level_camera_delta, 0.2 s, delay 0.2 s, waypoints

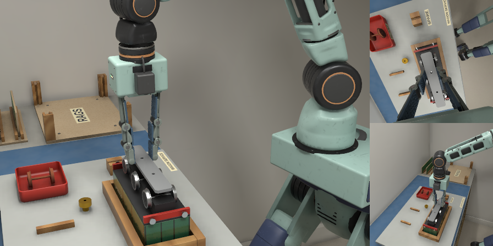R -85 414 893, 1 100 1, 93 -1 36, 32. Base. Camera 568, 0 37 93, 100 0 0

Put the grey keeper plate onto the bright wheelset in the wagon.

R500510500499500500494 B500500500
